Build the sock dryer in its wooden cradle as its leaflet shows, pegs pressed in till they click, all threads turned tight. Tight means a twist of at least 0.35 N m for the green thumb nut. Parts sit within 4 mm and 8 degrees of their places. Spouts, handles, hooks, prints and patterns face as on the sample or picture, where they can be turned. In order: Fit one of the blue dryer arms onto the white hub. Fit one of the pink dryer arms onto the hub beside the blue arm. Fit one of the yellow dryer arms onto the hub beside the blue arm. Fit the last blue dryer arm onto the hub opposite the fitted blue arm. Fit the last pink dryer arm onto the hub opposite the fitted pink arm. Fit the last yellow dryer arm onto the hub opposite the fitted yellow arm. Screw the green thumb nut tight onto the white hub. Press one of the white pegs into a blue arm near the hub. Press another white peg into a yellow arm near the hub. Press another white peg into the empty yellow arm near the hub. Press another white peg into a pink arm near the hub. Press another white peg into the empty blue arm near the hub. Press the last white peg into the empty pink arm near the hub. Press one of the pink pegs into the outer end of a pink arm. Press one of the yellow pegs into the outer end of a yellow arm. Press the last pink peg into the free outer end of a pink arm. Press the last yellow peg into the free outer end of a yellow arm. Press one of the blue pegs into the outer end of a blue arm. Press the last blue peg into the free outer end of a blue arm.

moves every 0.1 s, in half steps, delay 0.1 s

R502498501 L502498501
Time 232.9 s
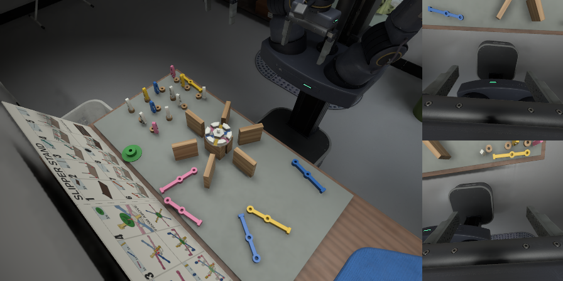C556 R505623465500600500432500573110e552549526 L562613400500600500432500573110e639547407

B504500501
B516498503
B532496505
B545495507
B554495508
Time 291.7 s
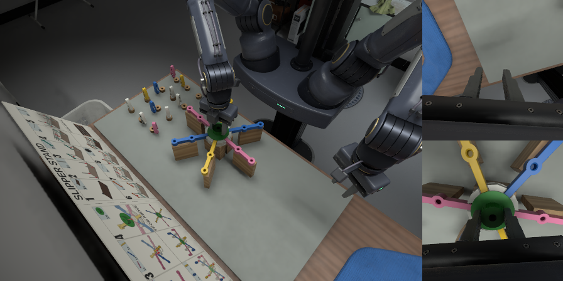C556 R503672376500600500573500431036e487571440 L582655315500600500463500593032e619553369

R501502503500610500500
R501502503500610500500
R501502503500610500500
R501502503500612500500
R501502503500612500500
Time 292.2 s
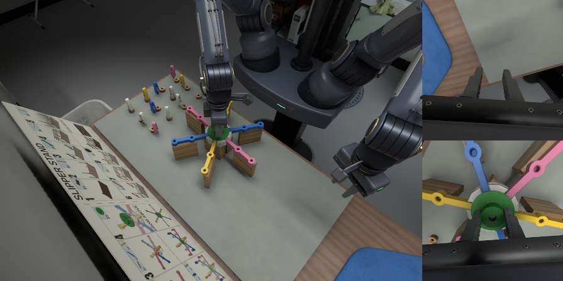C556 R503672376500600500483500402036e495566438 L582655315500600500463500593032e619553369

R501502503500612500500
R501502503500610500500
R501502503500610500500
R501502503500610500500
R501502504500610500500
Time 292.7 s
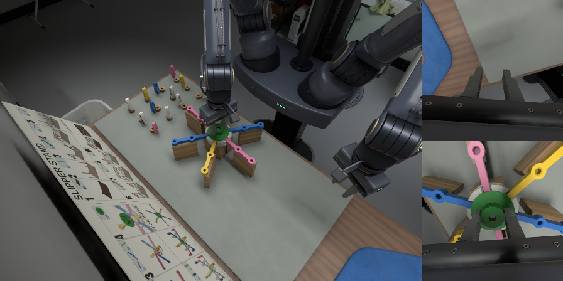C556 R503672376500600500408500460036e504562436 L582655315500600500463500593032e619553369

R499502504500612500500
R499502504502610501500
R499502502502612501500
R499502502500612500500
R499502504500610500500
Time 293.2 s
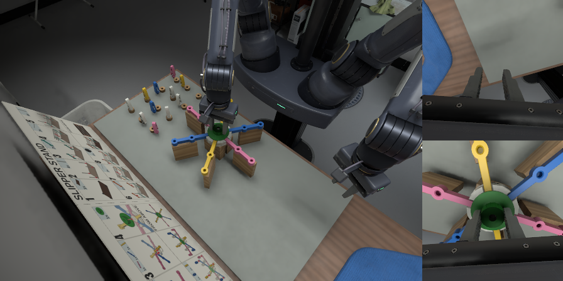C556 R503672376500600500417500556036e513560433 L582655315500600500463500593032e619553369

R499502504500610500500
R501502504500610500500
R501502503500612500500
R501500503500610500500
R499500502500610500500
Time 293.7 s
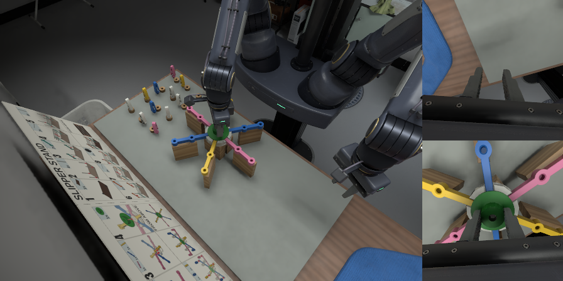C556 R503672376500600500501500600036e524560429 L582655315500600500463500593032e619553369

R499500504500610500500
R499500504500608500500
R501500503500608500500
R501500503500610500500
R501500503500610500500
